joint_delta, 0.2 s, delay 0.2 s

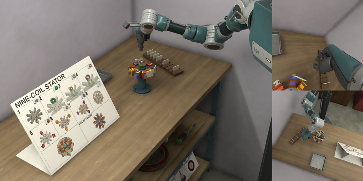R joints -5 45 26 101 6 -103 73, 359 -598 963, 0 -4 -100, -9 -99 4, 4, tips 15 33 125, 16 61 126, 7 43 73, -10 41 62, -22 40 57. Torso joints 784. Base. Camera 895 1049 1858, -25 -80 -55, -95 30 -1

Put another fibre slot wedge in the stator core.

R335475673462601705321499t500499500i500500500m500501502r500500503l500500502 B500500500
